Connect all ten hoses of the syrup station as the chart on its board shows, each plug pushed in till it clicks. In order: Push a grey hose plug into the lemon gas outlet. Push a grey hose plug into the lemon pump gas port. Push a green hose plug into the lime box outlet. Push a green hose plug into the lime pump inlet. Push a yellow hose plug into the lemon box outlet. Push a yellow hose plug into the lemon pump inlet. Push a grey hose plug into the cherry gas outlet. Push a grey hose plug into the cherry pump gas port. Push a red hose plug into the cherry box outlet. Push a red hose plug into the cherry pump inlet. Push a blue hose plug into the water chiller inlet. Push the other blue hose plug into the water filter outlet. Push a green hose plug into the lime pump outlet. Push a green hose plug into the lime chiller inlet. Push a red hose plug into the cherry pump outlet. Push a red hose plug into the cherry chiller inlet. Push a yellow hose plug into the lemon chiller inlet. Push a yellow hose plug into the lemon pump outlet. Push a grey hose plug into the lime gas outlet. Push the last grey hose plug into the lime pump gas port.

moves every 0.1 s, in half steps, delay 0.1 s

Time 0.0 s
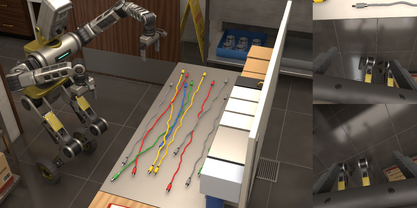C538 R402791622500600500442500418110e331748613 L478779711500600500442500418110e440736771

hold
R500498500 L500498500
R500490500e500490500 L500490500e500490500
R500478500e500476500 L500478500e500476500
R500468500e500466500 L500468500e500466500
R500460500e500462500 L500460500e500462500
R500452500e500458502 L500452500e500458498
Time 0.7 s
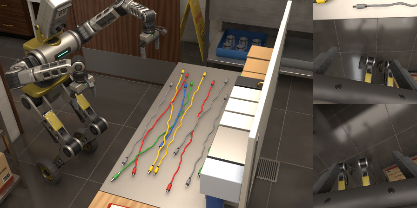C538 R402787622500600500442500418110e331744613 L478774711500600500442500418110e440732771

R500450500e500456502 L500450500e498456498
R500454500e500458500 L500456500e500458498
R500460500e500460500 L500460500e500460500
R500462500e500460500 L500460500e500460500
R500460500e500460500 L500458500e500460500
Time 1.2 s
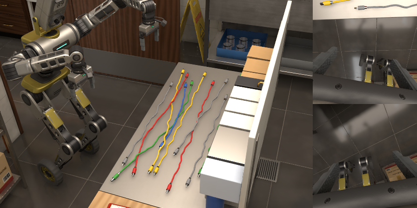C538 R402774622500600500442500418110e332732613 L478762711500600500442500418110e440720771

R500460500e500460500 L500460500e500460500
R500460500e500460500 L500462500e500460500
R500462500e500460500 L500462500e500460500
R500460500e500460500 L500460500e500460500
R500462500e500460500 L500462500e500460500
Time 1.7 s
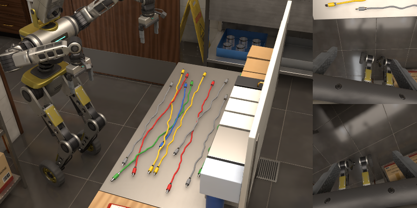C538 R402763622500600500442500418110e332721613 L478750711500600500442500418110e440709771

R500460500e500460500 L500462500e500462500
R500464500e500462500 L500464500e502462500
R500460500e500462500 L500460500e500460500
R500462500e500462500 L500460500e500460500
R500462500e500462500 L500460500e500462500
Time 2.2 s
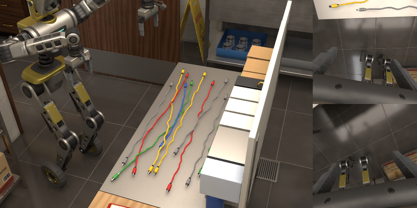C538 R402752622500600500442500418110e332710613 L478740711500600500442500418110e440699771

R500462500e500462500 L500464500e502462500
R500462500e500460500 L500462500e500460500
R500462500e500460500 L500462500e500460500
R500468500e500464498 L500468500e502462502
R500478500e500470498 L500478500e502470504
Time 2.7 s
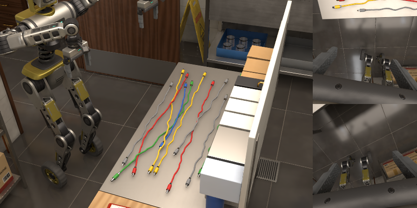C538 R402741622500600500442500418110e332699613 L478729711500600500442500418110e440688771

R500490500 L500490500e502484502
hold
hold
hold
hold
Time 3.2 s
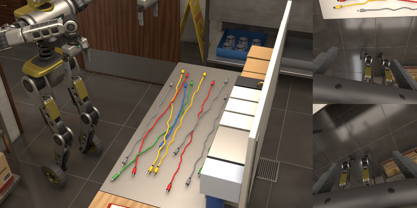C538 R402739622500600500442500418110e331695613 L478726711500600500442500418110e440684771

hold
B501500495
B503500482
B506500465
R498500496 L500500496 B509500450
B511499440
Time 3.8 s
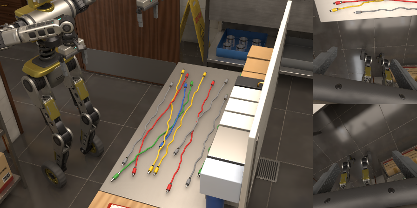C538 R397738618500600500438500422110e326695613 L478726703500600500438500421110e443684765

L500500496 B511499435
B511499435
B510500440
B509500450
B506500465
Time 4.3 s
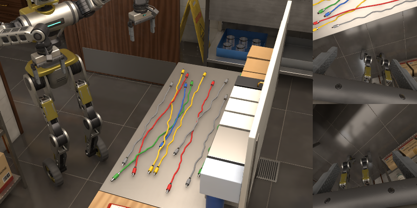C538 R373738602500600500421500438110e302695614 L471726666500600500421500438110e452684734

L500498504 B503500482
B503500495
R502498502 L503500506 B510500501
R504500500 L504502500 B520500501
B531500500
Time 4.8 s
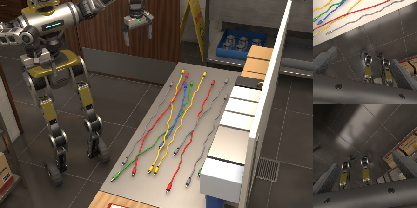C538 R366738598501600500417500444110e297695614 L469726655500600500417500444110e454684724

B540500499
B548500499
B555500499
B560500500
B564500500
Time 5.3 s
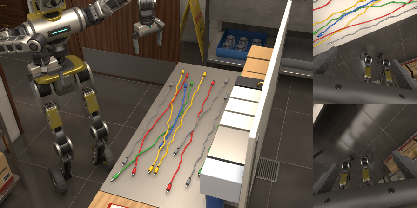C538 R379738579500600500417500444110e310695596 L482726636500600500417500444110e467684705

L500500500 B567500499
B568499499
B566499499
B564500499
B560501499
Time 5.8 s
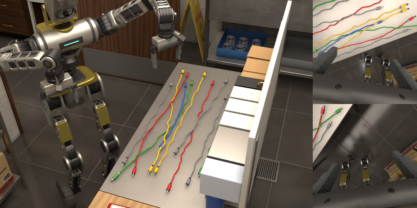C538 R399738548500600500417500444110e330695565 L502726605500600500417500444110e488684675

B555500500
B548500500
B541500499
B532500499
B522500500
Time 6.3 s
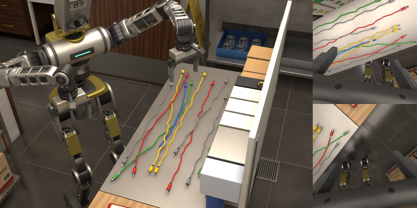C538 R415738524500600500417500444110e346695542 L518726581500600500417500444110e504684651

B512500500
B505500502
B505500511
B510500524
L504502500 B517500537
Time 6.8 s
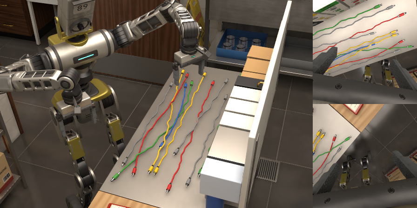C538 R420738519500600500418500443110e351695535 L523726577500600500418500443110e508684646

R506502497 B522501549
L502502502 B527502559
R502500502 L502500504 B530502566
R502500502 B532502571
B533502574
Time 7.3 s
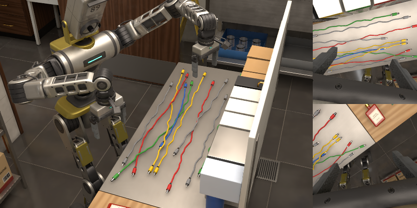C538 R453738517500600500430500429110e382695519 L542726594500600500430500428110e514684659

B533502574
B532502572
B530502567
B527502560
B523501550
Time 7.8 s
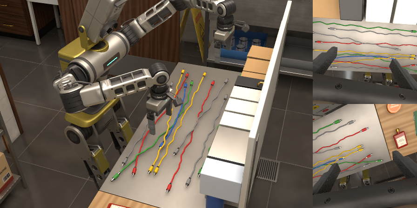C538 R494738523500600500450500413110e429695507 L561726619500600500450500413110e518684677

B517501539
L498500498 B512500527
R496498498 L498498498 B506500514
L498498496
hold
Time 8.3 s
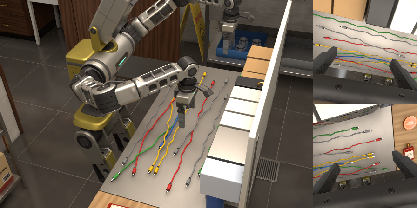C538 R519738532500600500464500407110e452695506 L570726638500600500465500406110e518684686

R498500500
hold
L502502500
hold
hold
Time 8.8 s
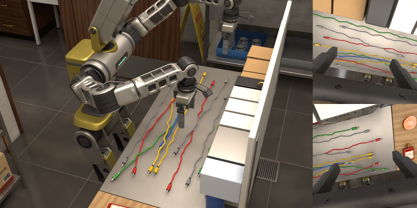C538 R518738532500600500464500407110e452695506 L570726637500600500464500407110e518684686

R500502502500502500460 L500502502500500500460
R501512506498506500460 L501516508500494498460
R499528512496514498460 L504532516502488496460
R499544522494524497460 L505554528503480494460
R497556529492530497460 L506572536503474492462
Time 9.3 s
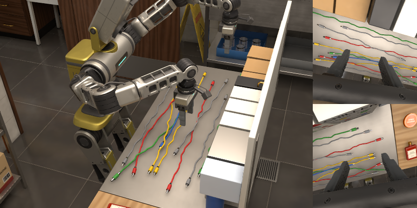C538 R518742534501600498457499410053e452696506 L570731640502600501470502405046e518685688

R498564530490534497485 L507580541503472492500e502536550
R498566532490534497500 L507584545503470492500e506546550
R498564532492534497500 L507586545503468490500e503548546
R498564532491536495500 L507586543503468490500e500542538
R498562532489536495500 L507584543503468490500e502548536
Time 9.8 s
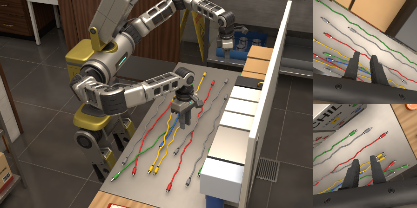C538 R517760542502599488431493428023e456698507 L572754651510599506499506400023e518695701

R498560532490536497500 L507580545503470490500
R498558534492536497500 L508576547503470490500
R496556535491536495500 L508572547503468492500e497538525
R496552535489536495500e540506534 L508566547505468491500e497540523
R498550534490536497500 L508562549505468489500
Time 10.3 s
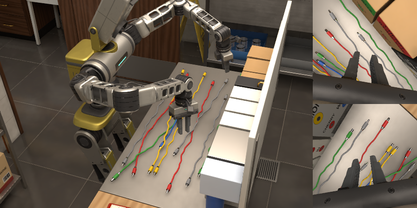C538 R516776552500598479410490457023e466701514 L574775664516598513529508405023e518706709

R498546534492536497500 L510556549503470490500e494534521
R496546535491536495500 L508554549503470490500e494534519
R496544537489536495500 L508550551505468489500
R498542536490534497500 L508548553505468489500
R498540536492534497500 L508544553503468490500
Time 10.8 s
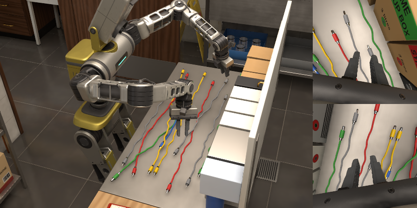C538 R515789562494595470401491490023e477706525 L576790678520595523557507418023e516715714

R496538537491536495500 L508542551503470490500e493528513
R496536537489536495500 L508538551503470490500
R496536539490536497500 L508536555503468490500
R495534541492536497500 L508534553505468489500
R496532539491534495500 L508532551505470491500
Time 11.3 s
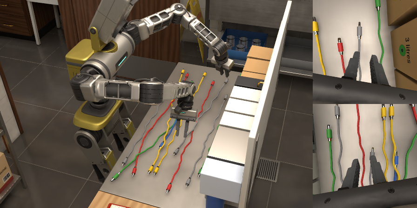C538 R514798571487593465402494521023e486713537 L578800691521593531577503436023e515721717

R496530537489534495500 L507524539503478494500
R496528535492532497500 L503516528502484496500
R499518522496518498500 L502506514
L500502504500498498500
R498500500500500500500
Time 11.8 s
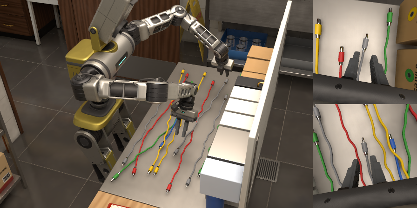C538 R513806580480591463412500548023e490720548 L579806701520591537588500452023e515724717

hold
R500502498 L500502500
R497516492 L505516507
R492534487 L510534513
R490550481 L510550519
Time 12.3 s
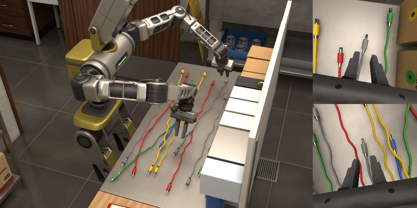C538 R512808579480591463412500548023e490721547 L580808702520591537588500452023e515724717

R487556477 L513556523
R489552477 L512552521
R490544481 L510544517e514514480
R492534487 L508532513e510510485
R495522491 L505520509
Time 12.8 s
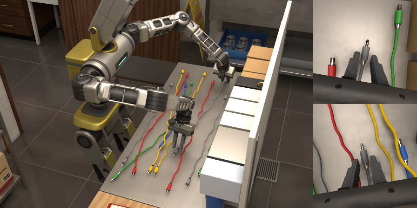C538 R510822573480591463412500547023e490728545 L583822707520591537588500452023e518730713

R498510496 L500510504
L500504502
hold
R500500500 L500500500
R500500500500500500477 L500498500500500500477
hold
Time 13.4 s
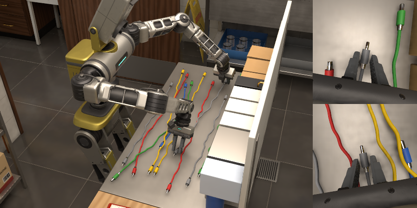C538 R509824573480591463412500547023e489730545 L583824708520591537588500452023e519731712

L500500500
hold
hold
hold
R500476502502492498500 L496480498500504500500
R500450504502484496500e499452492 L492458499500512500500e476488535
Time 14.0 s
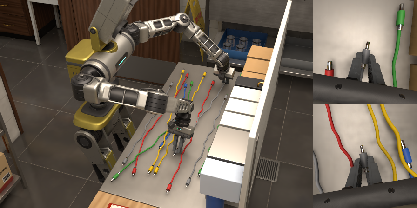C538 R509823573480591463412500547014e489730545 L583823708520591537588500452014e519731712

R499424508501476494500 L490434499498518498500
R499408510501470492500 L486420498496522498500
R502402514503466492500 L481412492496526498500
R502406518503464492500 L477410489496528500500
R503414522501464492500 L470414481496528500500
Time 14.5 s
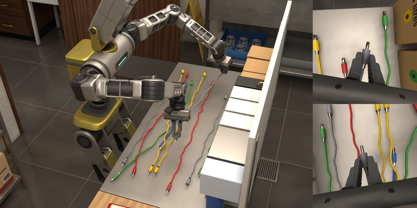C538 R509801575497592462403506522014e487713541 L579803707528591530576497435014e508725724

R505422526501466492500 L463420474496528498500
R508432531503466492500 L456428465496530498500
R512440535503466492500 L451434457494530499500
R516446536503466492500 L450440451494530501500
R520452536503464492500 L451446445496532500500
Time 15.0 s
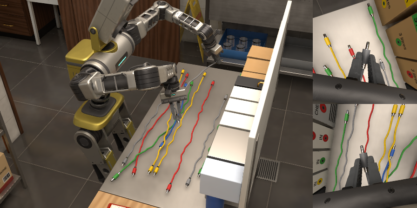C538 R511782583515593466401513492014e483699540 L569784699536592518558493418014e494724735

R526460533503464492500 L459454440496532498500
R530466531503466492500e493480507 L466462435494532499500
R536470530503466492500 L474468433494532501500
R540476530503464492500 L482472430496532498500
R545482527503464492500 L489480427496532498500
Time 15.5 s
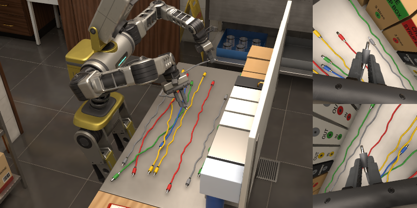C538 R519771593534591477412522457014e481693541 L558771680540592501527489405014e490724736

R549486524503464490500 L495486424494532499500
R551490524503466490500 L501492423494532499500e533480476
R555494524503466492500 L507494421494532499500
R559500523503464492500 L513498418494532499500
R561506521503464492500 L516508416496532498500
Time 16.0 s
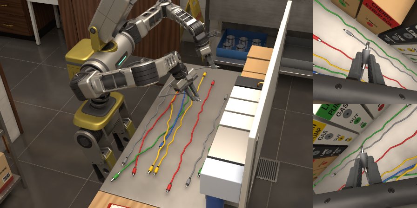C538 R533768600547588493433530432014e482694541 L558768659539591484497484401014e499720731

R565510521503466492500 L522514413496530498500
R571516522503466492500 L526522412494530499500
R575532523503466492500 L529534420494526499500e548492446
R577548525503470492500 L528546430496522498500e544500447
R565554521501480494500 L526548449498514498500e535510456
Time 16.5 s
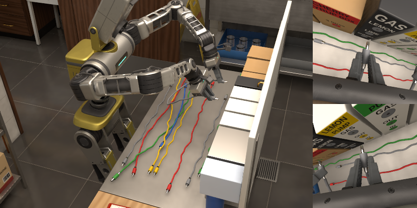C538 R552774606552584512461536415014e486704541 L565775636534589470470480407014e513717718

R548548515502490496500 L520546467e526512465
R523530509 L510528485
R506510503
L498498502500500500500
hold
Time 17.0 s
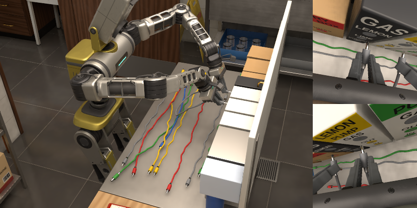C538 R561782609554583516468538413014e489714546 L569782630533589468466479408014e519719711

L500500500
hold
L500500500
hold
hold
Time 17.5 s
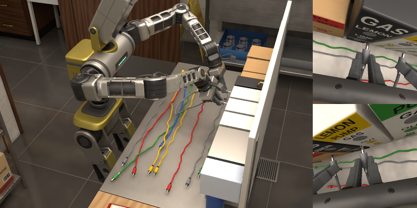C538 R561782609554583516468538413014e489714546 L569782630533589468466479408014e519719711

hold
hold
hold
hold
hold
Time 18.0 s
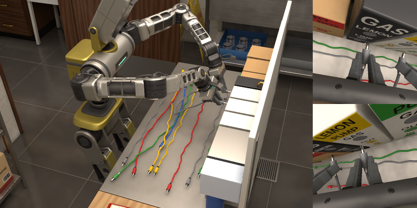C538 R561782609554583516468538413014e489714546 L569782630533589468466479408014e519719711

hold
hold
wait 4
R510500497500500502500 L510500497
R521502491 L519500494
R523502491500500502500 L521500491
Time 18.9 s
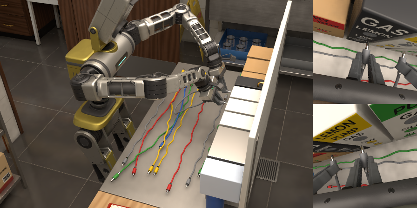C538 R562782609553583516468538413014e489714546 L569782630533589468466479408014e520719710

R521500491 L519500492
R521498490 L519498492498500498500
R523498487498502496500 L519498494
R530498482497504494500 L525496493497498494500
R536496478497506492500 L531494492497498492500
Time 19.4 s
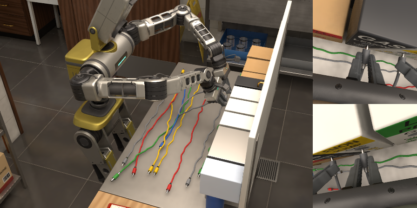C538 R566782607552584516468537413014e490717548 L574782628533589467466479408014e521719707

R539494473497508490500 L535492492497498490500
R545492469495508489500 L541490491495496489500
R545494469491506491500 L539490491489496491500
R539498471485506496500 L533492492485496496500
R537498472480506498500 L533494492480496498500
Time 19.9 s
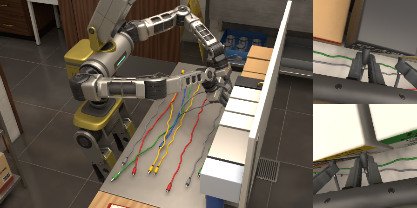C538 R568782606553584514467536413014e490717550 L576782627534588466466477409014e522720706

R537500472476506499500 L533494492476496499500
R537500474478506499500 L533494492478496499500
R537500474484506498500 L533496490483496496500
R537500474489506495500 L533496490489496493500
hold
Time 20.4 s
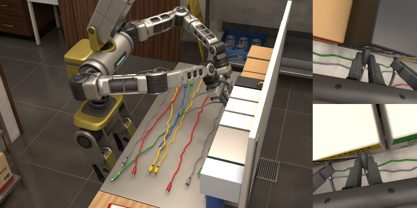C538 R569782606548587501465520408014e492717558 L576782627530583453468463413014e520723710

hold
hold
hold
hold
R535500474
R526500481497504494500 L525496493497498494500
